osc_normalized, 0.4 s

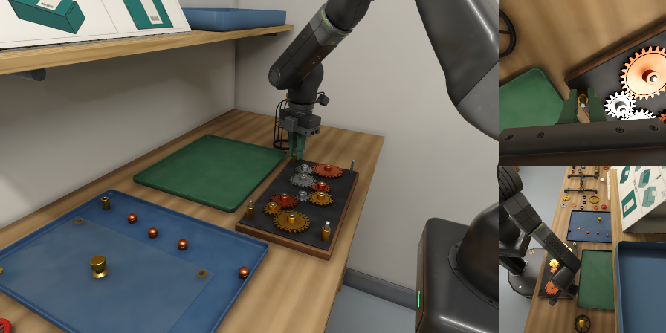R 502 -335 48, 0 0 -100, -92 39 0, 15. Camera 263 483 428, 38 -81 -45, -90 -44 4

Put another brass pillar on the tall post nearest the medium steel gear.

[0.000, 0.000, 0.000, 0.000, 0.000, 0.000, 0.46]
